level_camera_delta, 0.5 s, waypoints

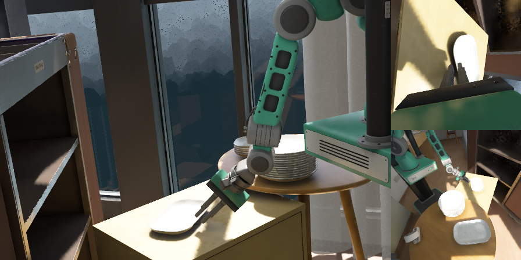R -42 644 1422, -65 70 28, -65 -71 27, 13. Camera 1234, -3 26 96, 100 10 0

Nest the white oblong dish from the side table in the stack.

R481515502500501499499
